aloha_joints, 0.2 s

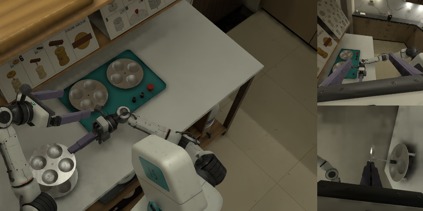R joints 30 27 -25 83 -59 63 12, 524 -33 917, 14 99 1, 0 1 -100, 2. L joints 105 3 -32 39 107 -104 153, 497 -48 1279, -20 -84 -50, -96 7 27, 128. Torso joints 283. Base. Camera -86 406 2466, 27 -45 -85, -77 -63 10
[1.835, 0.053, -0.562, 0.676, 1.872, -1.820, 2.674, 1.00, 0.520, 0.476, -0.443, 1.454, -1.029, 1.105, 0.209, 0.01, 0.283, 0.000, 0.000, 0.000]

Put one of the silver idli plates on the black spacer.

[1.834, 0.053, -0.562, 0.678, 1.872, -1.820, 2.675, 1.00, 0.517, 0.473, -0.442, 1.449, -1.027, 1.106, 0.200, 0.00, 0.283, 0.000, 0.000, 0.000]
